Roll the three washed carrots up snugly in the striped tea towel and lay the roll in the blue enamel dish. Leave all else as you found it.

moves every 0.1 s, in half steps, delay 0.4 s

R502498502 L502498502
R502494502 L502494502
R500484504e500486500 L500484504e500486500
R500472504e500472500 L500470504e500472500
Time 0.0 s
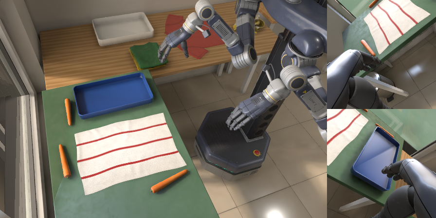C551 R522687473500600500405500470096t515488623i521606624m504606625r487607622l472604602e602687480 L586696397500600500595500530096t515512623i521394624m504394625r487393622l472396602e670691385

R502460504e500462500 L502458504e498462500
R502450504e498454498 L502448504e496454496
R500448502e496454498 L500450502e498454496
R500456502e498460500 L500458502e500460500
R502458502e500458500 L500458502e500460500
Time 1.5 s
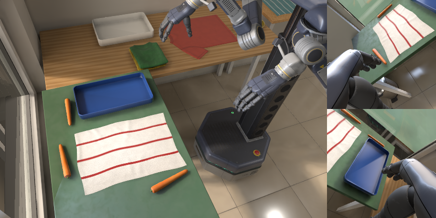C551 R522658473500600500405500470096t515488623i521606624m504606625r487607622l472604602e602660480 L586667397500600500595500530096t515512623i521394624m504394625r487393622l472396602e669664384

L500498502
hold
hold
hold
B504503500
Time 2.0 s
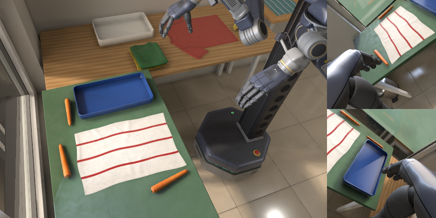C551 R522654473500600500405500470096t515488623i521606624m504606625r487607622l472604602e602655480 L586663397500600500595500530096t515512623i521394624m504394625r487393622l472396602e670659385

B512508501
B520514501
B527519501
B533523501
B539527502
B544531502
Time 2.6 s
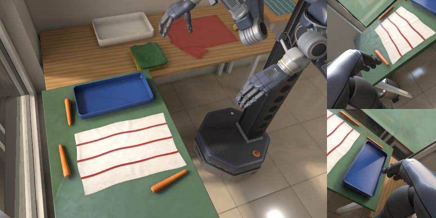C551 R521654472500600500405500470096t515488623i521606624m504606625r487607622l472604602e601654478 L586662396500600500595500530096t515512623i521394624m504394625r487393622l472396602e668659382

B548534502
B551536503
B553538503
B555539503
B555539502
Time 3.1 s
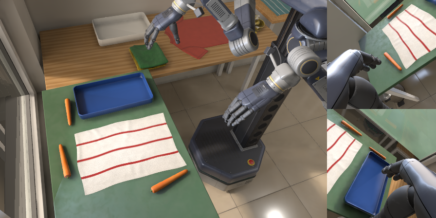C551 R506654452500600500405500470096t515488623i521606624m504606625r487607622l472604602e586654459 L571663376500600500595500530096t515512623i521394624m504394625r487393622l472396602e655659364

B554538502
B552536502
B549534503
B545531503
B540528502
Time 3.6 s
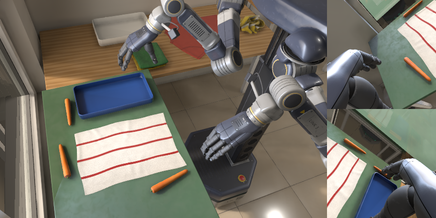C551 R485654421500600500405500469096t515488623i521606624m504606625r487607622l472604602e565654429 L550663345500600500595500531096t515512623i521394624m504394625r487393622l472396602e634659335

B535525501
B528520501
B521515501
B514510501
B507505501
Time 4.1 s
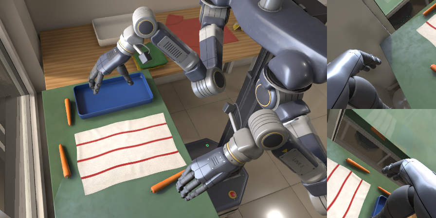C551 R466654394500600501405500468096t515488623i521606624m504606625r487607622l472604602e546654402 L532663319500600500595500532096t515512623i521394624m504394625r487393622l472396602e616659309

hold
hold
hold
hold
hold
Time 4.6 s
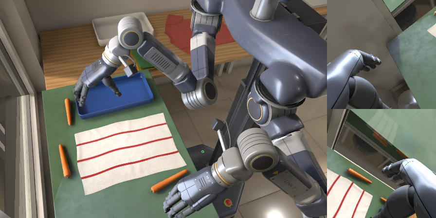C551 R458654383500600501405500467096t515488623i521606624m504606625r487607622l472604602e538654392 L525663308500600500595500533096t515512623i521394624m504394625r487393622l472396602e609659299

hold
hold
hold
R486514520t500505501i500495501m500494500r500494500l500496502 L480508516498500502500t500495501i500505501m500506500r500506500l500504502
R468532534t500512501i500488501m500488500r500488500l500491505 L455518527498498504500t500489501i500512501m500512500r500512500l500509505
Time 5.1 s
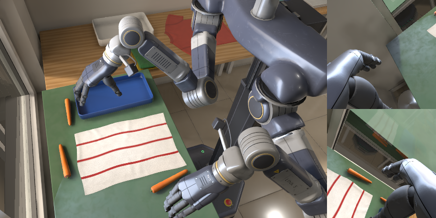C551 R459654383500600500405500467096t515488623i521606624m504606625r487607622l472604602e538654392 L525663308500600500595500533096t515512623i521394624m504394625r487393622l472396602e609659299

R451546548t500511501i500487501m500488500r500488500l500492504 L434526538498498504500t500489501i500513501m500512500r500512500l500508504
R444554557t500513500i500489500m500488500r500488500l501494503 L420530543498498504500t500487500i500512500m500512500r500512500l500506503
R442556561498500502500t500512500i500489500m500488500r500488500l501492503 L419534545498498504500t500488500i500511500m500512500r500512500l501508503
R442554561t500512500i500489500m500488500r500488500l500492502e464522518 L421534547496498504500t500488500i500511500m500512500r500512500l501508502e422500489
R444554559t500512500i500489500m500488500r500488500l500490502e462516518 L423532547497500506500t500487500i500511500m500512500r500512500l500510502e423500495
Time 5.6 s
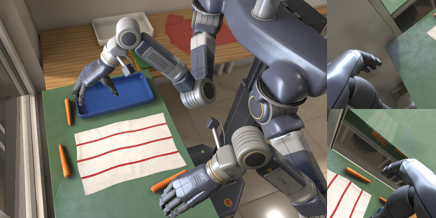C551 R455657386500600500405500467092t515493624i521599626m504600625r488601622l472600604e536656393 L520665311499600500594501533092t515507624i521401626m504400625r488399622l472400604e605659297

R444554559t500511500i500489500m500488500r500488500l500487500e460518523 L421530545499498506500t500497500i500501500m500501500r500505500l500508500e419504499
R444556559t500510500i500490500m500489500r500493500l500488500e459522527 L421532545498498504500t500493500i500502500m500501500r500505500l500508500
R442556559t500503500i500494500m500495500r500495500l500491500e457518527 L419534547496498504500t500498500i500504500m500504500r500503500l500504500
R442556559t500502500i500497500m500497500r500497500e457514529 L419534547497498506500t500497500i500505500m500505500l500504500
R442554559498502502500t500499500l500498500e457514531 L421532545t500501500i500501500m500501500l500502500
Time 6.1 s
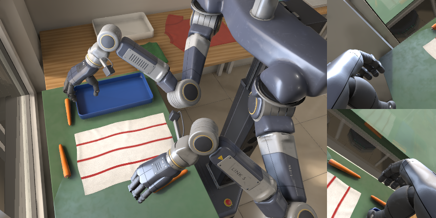C551 R439673402499600500405499467054t515512624i521581626m504581625r488581622l472587609e525663398 L497674323495600498594505534054t515488624i521419626m504419625r488418622l473413609e583659294

R444556559t500505499i500496499m500498499e458514535 L422532545499500506500t500494499i500503499m500501499
R446560556500500502500t500503500i500499500m500499500e458514537 L421532545499498506500t500498500i500501500m500502500
R449564552t500504500i500498500m500499500e462514538 L421532545499498506500t500496500i500504500m500502500
R453568549t500500501i500502500m500501500e466516538 L421532545499498506500t500501500i500499500
R457574545i500501500e470516540 L421532545497498506500i500499500
